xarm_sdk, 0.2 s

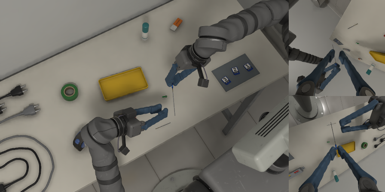R 409 -34 172, 14 35 -92, 25 89 38, 6. L 357 48 123, -12 -91 -39, 87 9 -48, 16. Camera 38 414 1388, 29 -26 -92, -59 -80 4
right.set_servo_cartesian([409.5, -34.0, 171.7, 157.7, 1.9, 163.5])
right.set_gripper_position(44)
left.set_servo_cartesian([357.2, 47.5, 123.1, -129.5, 51.7, 139.8])
left.set_gripper_position(110)

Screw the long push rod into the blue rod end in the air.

right.set_servo_cartesian([409.4, -40.4, 164.3, 156.5, -12.2, 141.8])
right.set_gripper_position(0)
left.set_servo_cartesian([384.3, 80.3, 135.2, -132.8, 74.3, 135.6])
